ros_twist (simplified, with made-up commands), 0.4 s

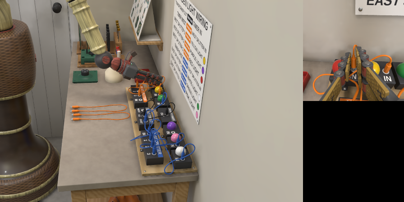R 735 -493 87, 91 -11 -41, -10 -99 3, 11. Base. Camera 178 -1851 831, 31 80 -51, 94 -34 5

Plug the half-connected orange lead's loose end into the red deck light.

twist: {linear: {x: -0.015, y: 0.005, z: -0.023}, angular: {x: 0.01, y: 0.03, z: 0.00}}
gripper: {position: 0.007}
cmd_vel: {linear: {x: 0.000, y: 0.000}, angular: {z: 0.000}}
